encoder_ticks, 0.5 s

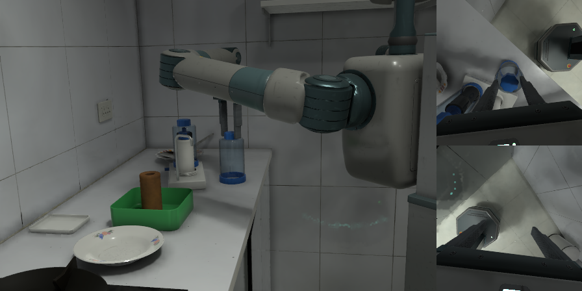R joints 67 75 -45 140 -76 109 -115, 366 -374 159, 0 0 -100, 0 -100 0, 128. L joints 101 23 -93 87 100 -92 158, 651 88 169, 0 0 -100, -100 -8 0, 61. Torso joints 620. Base. Camera -621 963 459, 82 -53 -21, -55 -84 -4
2810,2902,1535,3646,1183,3284,744,128,3197,2309,995,3034,3186,999,3850,61,620,0,0,2048

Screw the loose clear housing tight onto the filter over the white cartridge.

2810,2902,1535,3646,1183,3284,744,128,3205,2307,997,3031,3191,990,3862,36,620,0,0,2048
